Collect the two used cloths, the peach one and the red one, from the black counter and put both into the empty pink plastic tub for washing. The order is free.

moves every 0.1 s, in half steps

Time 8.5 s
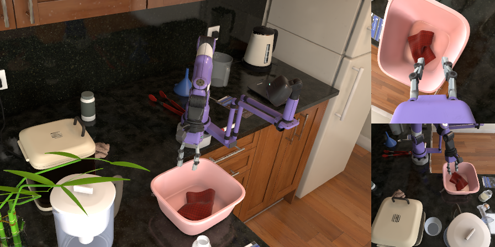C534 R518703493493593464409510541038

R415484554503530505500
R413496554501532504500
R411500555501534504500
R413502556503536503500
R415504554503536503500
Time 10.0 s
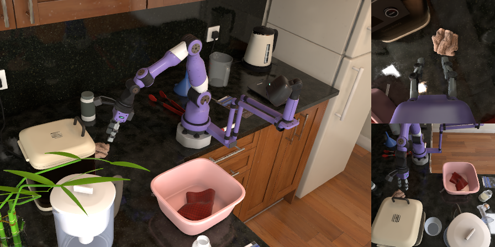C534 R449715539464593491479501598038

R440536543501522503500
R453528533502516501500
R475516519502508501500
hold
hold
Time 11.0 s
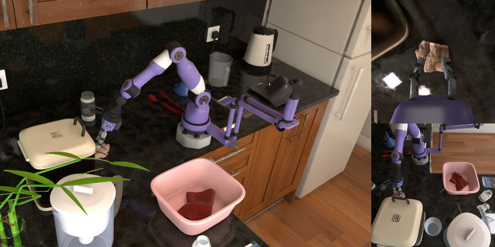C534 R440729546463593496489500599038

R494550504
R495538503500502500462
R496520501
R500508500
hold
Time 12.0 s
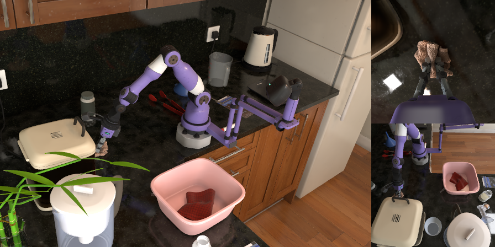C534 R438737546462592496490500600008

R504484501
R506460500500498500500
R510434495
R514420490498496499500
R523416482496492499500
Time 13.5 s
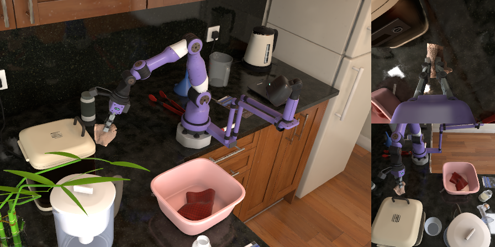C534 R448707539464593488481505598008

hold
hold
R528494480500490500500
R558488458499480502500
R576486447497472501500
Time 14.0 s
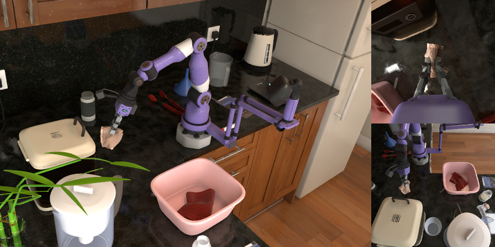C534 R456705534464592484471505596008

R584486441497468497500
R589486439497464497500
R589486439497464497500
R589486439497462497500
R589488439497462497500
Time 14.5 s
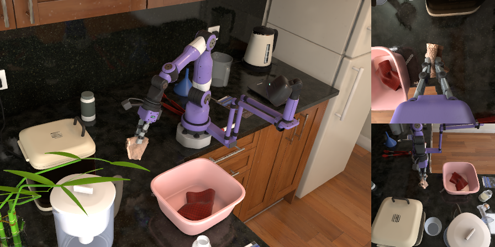C534 R478702519472592473444507583008

R589490439499462497500
R589492439499460497500
R589492439497460497500
R589494439497462497500
R591496439499464497500
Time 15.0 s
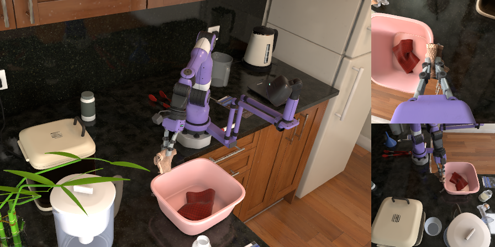C534 R505699500486592464417509556007

R591500439499464497500
R589512440499466497500
R584526443499470496500
R570546451499474496500
R555568461501480498500
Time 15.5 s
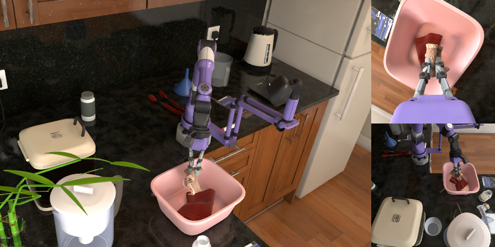C534 R525705486497592462406510533007

R535582476501488498500
R517588487501494498536
R506578494
R503560499
R500534500502500501500
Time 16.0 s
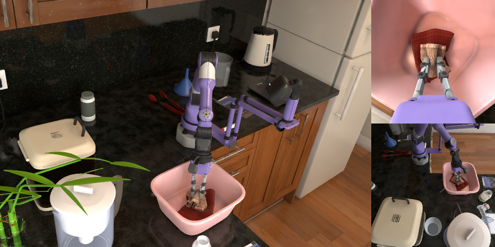C534 R531727483500593463405511528021

hold
R500500500
hold
hold
hold
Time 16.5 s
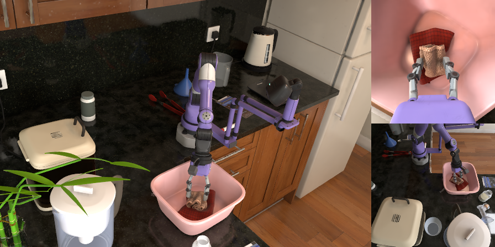C534 R530728482499593464405510528043

hold
R500470506500500500522
R499438515500500500526
R500420521
R500410525500500500535
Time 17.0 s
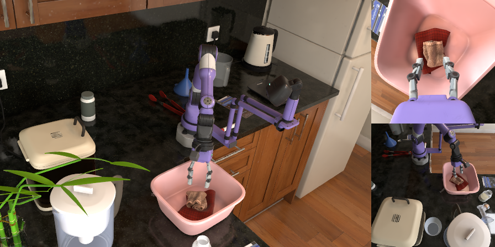C534 R530716485499593463405510528044

R502408534
R501412542500500500525
R500420552
R500428557500500500500
R500442551
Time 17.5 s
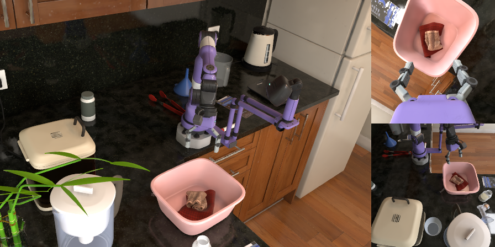C534 R531693498499593462405511528081

R502458540500500500500
R501478523
R499494508
hold
hold
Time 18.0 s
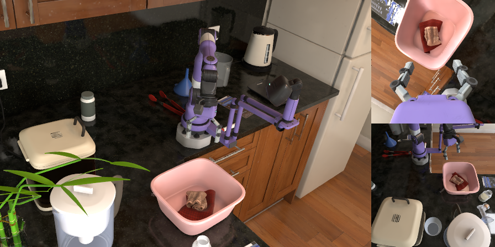C534 R531687504499593462405511528081

hold
hold
hold
hold
hold
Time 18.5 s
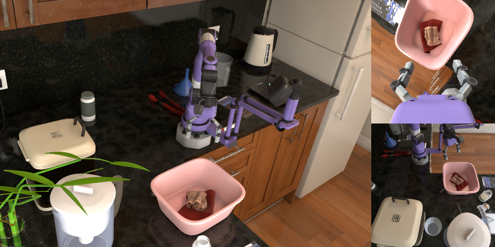C534 R531687504499593462405511528081

hold
hold
hold
hold
hold
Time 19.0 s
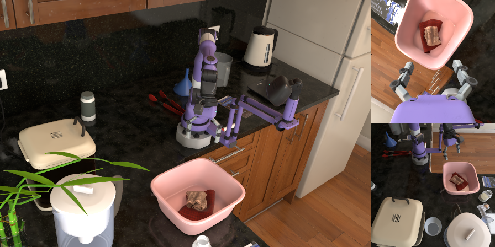C534 R531687504499593462405511528081

hold
hold
hold
hold
hold
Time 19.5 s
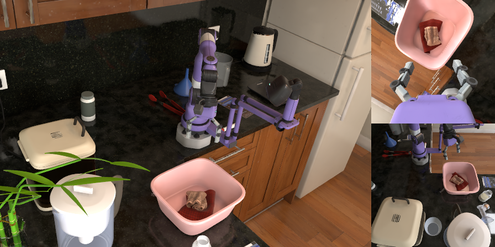C534 R531687504499593462405511528081

done
